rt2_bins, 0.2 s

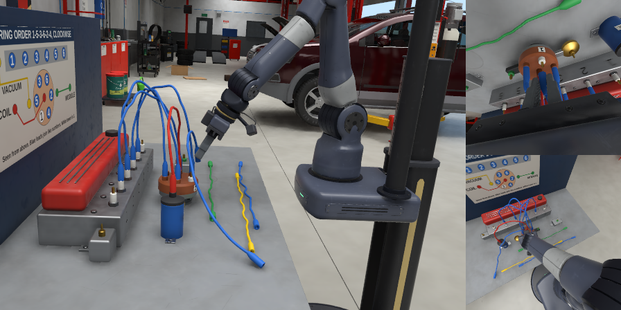R 472 88 973, 49 -5 -87, 8 100 -1, 14. Base. Camera 456 1227 1293, -6 -96 -27, -100 5 6

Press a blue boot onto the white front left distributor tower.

0 137 129 120 127 113 114 255 128 128 128
